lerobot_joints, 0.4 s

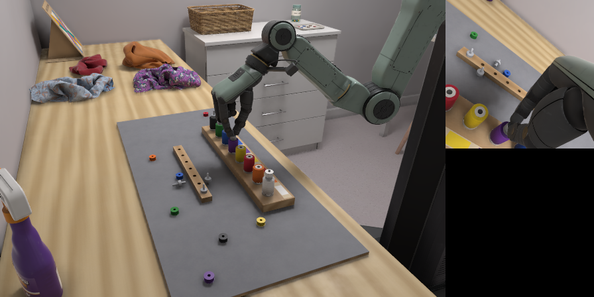R joints 13 9 120 10 -92 -12, 586 -59 96, 2 0 -100, 100 6 2, 0, tips 19 45 148, 22 63 150, 8 54 75, -14 51 68. Torso joints 617. Camera 867 746 512, -26 -83 -48, -95 30 0
{"j1.pos": 12.6, "j2.pos": 9.0, "j3.pos": 120.3, "j4.pos": 9.7, "j5.pos": -92.2, "j6.pos": -12.4, "grip.pos": 0, "thumb_x.pos": 18.7, "thumb_y.pos": 45.3, "thumb_z.pos": 148.1, "index_x.pos": 22.3, "index_y.pos": 63.3, "index_z.pos": 149.9, "middle_x.pos": 8.2, "middle_y.pos": 54.1, "middle_z.pos": 75.4, "ring_x.pos": -13.5, "ring_y.pos": 51.4, "ring_z.pos": 67.7, "t1.pos": 617.1}

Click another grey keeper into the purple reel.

{"j1.pos": 12.5, "j2.pos": 7.9, "j3.pos": 118.8, "j4.pos": 9.6, "j5.pos": -90.0, "j6.pos": -12.8, "grip.pos": 0, "thumb_x.pos": 19.3, "thumb_y.pos": 49.4, "thumb_z.pos": 146.4, "index_x.pos": 22.8, "index_y.pos": 57.8, "index_z.pos": 148.3, "middle_x.pos": 8.2, "middle_y.pos": 54.1, "middle_z.pos": 75.3, "ring_x.pos": -13.5, "ring_y.pos": 50.6, "ring_z.pos": 68.1, "t1.pos": 616.3}
